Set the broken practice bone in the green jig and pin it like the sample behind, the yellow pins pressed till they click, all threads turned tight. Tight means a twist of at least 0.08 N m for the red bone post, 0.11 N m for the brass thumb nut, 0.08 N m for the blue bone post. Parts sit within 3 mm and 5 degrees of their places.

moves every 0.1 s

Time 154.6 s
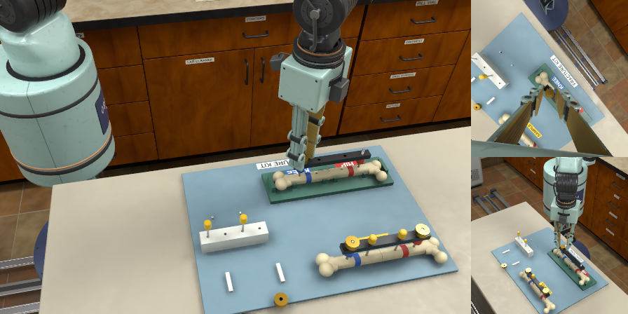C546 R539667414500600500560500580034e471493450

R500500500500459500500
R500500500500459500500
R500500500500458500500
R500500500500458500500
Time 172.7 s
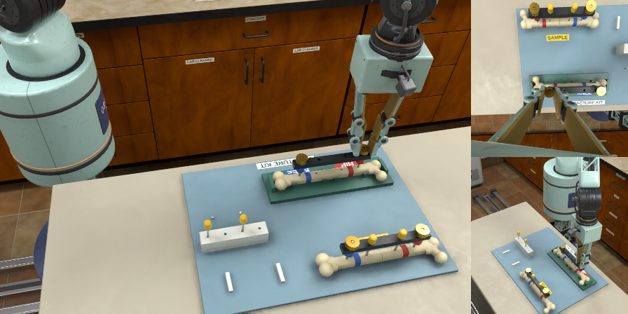C546 R574667421500600500400500498024e490506454

R500500500500541500500
R500500500500541500500
R500500500500541500500
R501500500500540500500
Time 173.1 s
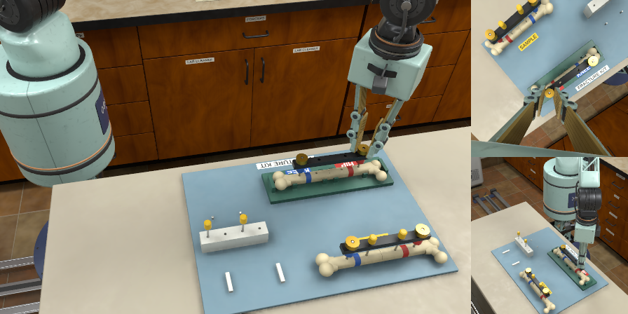C546 R574667421500600500417500556024e490506454

R501500500500540500500
R500500500500541500500
R500500500500541500500
R500500500500541500500
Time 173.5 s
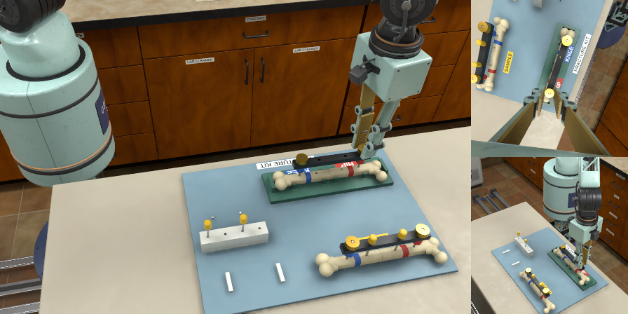C546 R574667421500600500464500593024e490506454

R500500500500540500500
R500500500500540500500
R500500500500541500500
R500500500500541500500
